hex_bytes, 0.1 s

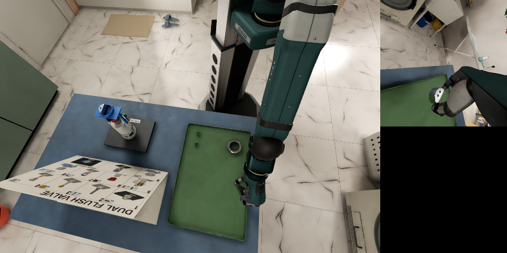R 123 635 34, -38 92 3, 30 15 -94, 22, tips 15 21 125, 15 71 126, 6 44 69. Base. Camera 1582, -7 91 40, 100 7 0

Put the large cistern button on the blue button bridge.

7307377CC81D7F783AEE0800800800800800800800800800800800800
